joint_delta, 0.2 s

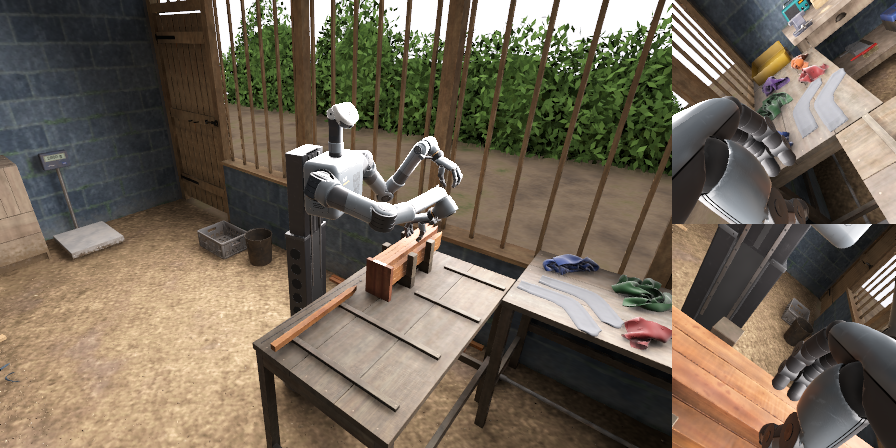R joints 75 25 -69 86 123 -92 -91, 408 76 1005, -14 3 -99, -96 24 14, 32, tips 17 22 123, 26 71 125, 6 71 125, -15 71 121. L joints 8 37 28 136 52 -100 6, 479 378 1168, 19 -4 -98, -96 18 -19, 32, tips 17 -23 123, 26 -71 125, 6 -71 124, -15 -72 121. Torso joints 727. Base. Camera 804 -1440 1815, -41 80 -44, 89 46 0

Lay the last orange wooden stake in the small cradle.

R517582502567466557568499t500500500i500500500m500500500r500500500 L501501496499498501501501t500500500i500500500m500500500r500500500 B500500500
